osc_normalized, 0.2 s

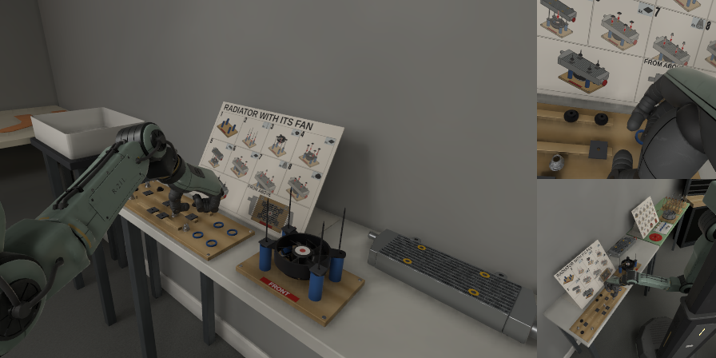R 169 494 45, -18 28 -94, 83 55 0, 16, tips 23 32 128, 23 81 131, 8 52 89, -13 48 80. Base. Camera 384 -228 445, -5 92 -39, 100 7 4

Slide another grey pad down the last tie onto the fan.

[-0.098, 0.079, -0.084, 0.004, 0.000, -0.011, 0.72, 0.000, 0.000, 0.000, 0.000, 0.000, 0.000, 0.000, 0.000, 0.000, 0.000, 0.000, 0.000, 0.000, 0.000, 0.000]
